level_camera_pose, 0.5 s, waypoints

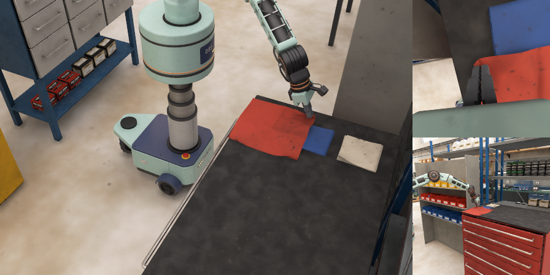R 347 1008 1123, 35 91 -20, -44 -2 -90, 2. Camera 2025, -1 70 72, 100 1 0
R587752531535591480456498410002

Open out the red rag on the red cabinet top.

R582729520539587470452492413000
